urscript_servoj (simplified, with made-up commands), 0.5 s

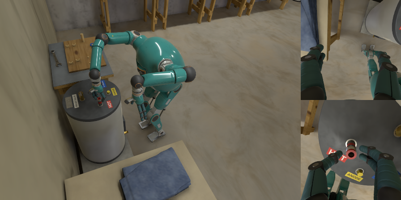R joints 139 24 -113 68 127 -68 124, 549 63 864, 0 0 -100, 44 -90 0, 41, tips 0 -29 145, 12 28 146, -12 28 146. L joints 28 127 5 99 -55 90 -72, 424 428 1029, 0 0 -100, 0 -100 0, 126, tips 0 75 145, 12 -74 147, -12 -74 147. Torso joints 379. Base. Camera 819 1160 2001, -38 -57 -73, -85 52 3
right: servoj([2.4303, 0.4110, -1.9786, 1.1834, 2.2211, -1.1787, 2.1657])
right: rq_move(173)
right: set_thumb([0.000, -0.029, 0.145])
right: set_index([0.012, 0.028, 0.146])
right: set_middle([-0.012, 0.028, 0.146])
left: servoj([0.4971, 2.2093, 0.0916, 1.7268, -0.9581, 1.5651, -1.2494])
left: rq_move(0)
left: set_thumb([0.000, 0.075, 0.145])
left: set_index([0.012, -0.074, 0.147])
left: set_middle([-0.012, -0.074, 0.147])
set_torso([0.379])
set_base([0.000, 0.000, 0.0000])

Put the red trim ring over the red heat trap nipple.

right: servoj([2.5170, 0.4790, -1.9567, 1.2221, 2.2637, -1.2544, 2.1515])
right: rq_move(110)
right: set_thumb([0.000, -0.045, 0.145])
right: set_index([0.012, 0.044, 0.146])
right: set_middle([-0.012, 0.044, 0.146])
left: servoj([0.4934, 2.2100, 0.0927, 1.7274, -0.9579, 1.5631, -1.2493])
set_base([0.000, 0.000, -0.0002])
